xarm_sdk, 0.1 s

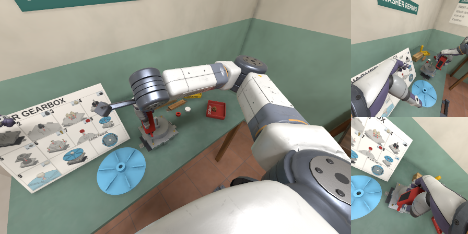R 448 -83 232, -2 0 -100, 100 -1 -2, 36, tips 15 21 124, 21 71 126, 4 72 125, -13 71 122, -28 68 109. L 479 279 328, -32 -66 -68, -87 49 -7, 96, tips 15 12 123, 21 -104 125, 4 -106 125, -13 -107 122, -28 -104 102. Base. Head -28 48. Camera 120 -37 599, 59 -31 -74, -47 -88 0
right.set_servo_cartesian([448.4, -82.8, 231.7, -178.9, 0.3, 89.7])
right.set_gripper_position(320)
right.move_thumb(14.8, 20.6, 124.0)
right.move_index(20.8, 71.5, 125.6)
right.move_middle(4.1, 71.9, 125.0)
right.move_ring(-12.8, 71.4, 121.5)
right.move_little(-27.7, 68.4, 109.4)
left.set_servo_cartesian([479.2, 278.7, 327.6, -174.1, -47.2, -123.8])
left.set_gripper_position(850)
left.move_thumb(15.1, 12.2, 123.0)
left.move_index(20.9, -104.4, 124.7)
left.move_middle(4.0, -106.2, 125.3)
left.move_ring(-12.6, -106.9, 121.6)
left.move_little(-28.2, -104.4, 102.2)
base.move(0.0, 0.0, 0.0)
head.move(-28.0, 48.1)

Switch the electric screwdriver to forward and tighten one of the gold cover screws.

right.set_servo_cartesian([448.3, -82.7, 230.1, -178.9, 0.3, 89.7])
right.set_gripper_position(187)
right.move_thumb(16.8, 53.6, 113.0)
right.move_index(20.2, 51.8, 120.2)
right.move_middle(3.9, 62.1, 122.0)
right.move_ring(-12.2, 66.5, 120.8)
right.move_little(-27.5, 69.1, 109.4)
left.set_servo_cartesian([478.8, 278.7, 327.7, -174.1, -47.2, -123.8])
left.move_thumb(15.2, 12.2, 123.3)
left.move_index(21.0, -105.8, 124.2)
base.move(0.0, 0.1, 0.0)
head.move(-27.9, 48.1)
